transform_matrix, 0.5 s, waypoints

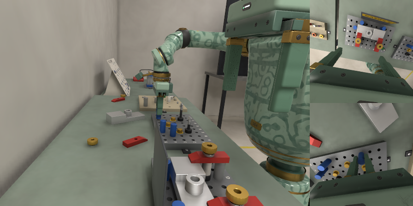R 480 -130 45, 0 0 -100, -1 -100 0, 19. L 420 343 224, -1 -1 -100, 0 -100 1, 110. Base. Camera 582 597 269, -11 -96 -25, -99 10 6
right matrix: 1.000 -0.005 -0.003 0.480 -0.005 -1.000 -0.003 -0.130 -0.003 0.003 -1.000 0.045; gripper: 0.019
left matrix: 1.000 -0.002 -0.005 0.420 -0.002 -1.000 -0.007 0.343 -0.005 0.007 -1.000 0.224; gripper: 0.110
base: 0.000 0.000 0.000

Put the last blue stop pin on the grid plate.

right matrix: 1.000 -0.005 -0.002 0.479 -0.005 -1.000 -0.002 -0.130 -0.002 0.002 -1.000 0.036; gripper: 0.000
